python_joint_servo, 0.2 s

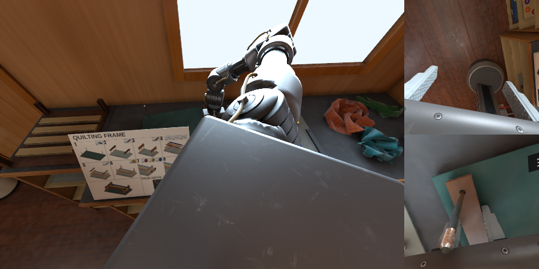R joints 51 89 -91 103 -50 -10 155, 278 -599 35, 1 0 -100, 81 59 0, 34. L joints 135 33 -131 94 -75 36 142, 540 331 417, 0 0 -100, 0 -100 0, 110. Torso joints 863. Base. Head -64 53. Camera 85 -68 701, 26 -55 -80, -90 -44 0
right.servo_j([0.882, 1.546, -1.593, 1.798, -0.868, -0.167, 2.705])
right.gripper.move(0.034)
left.servo_j([2.362, 0.570, -2.287, 1.639, -1.306, 0.626, 2.484])
left.gripper.move(0.110)
torso.move(0.863)
base.move(0.000, 0.000, 0.000)
head.move(-1.120, 0.919)

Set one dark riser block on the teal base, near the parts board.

right.servo_j([0.861, 1.569, -1.605, 1.871, -0.854, -0.201, 2.836])
right.gripper.move(0.000)
left.servo_j([2.366, 0.576, -2.286, 1.647, -1.306, 0.624, 2.487])
